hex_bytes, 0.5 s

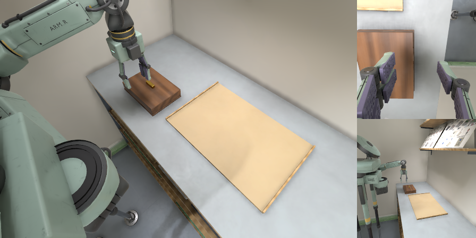R -154 391 449, 0 100 0, -74 0 -67, 60. Base. Camera 587, -3 81 58, 100 3 0

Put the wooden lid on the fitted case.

done
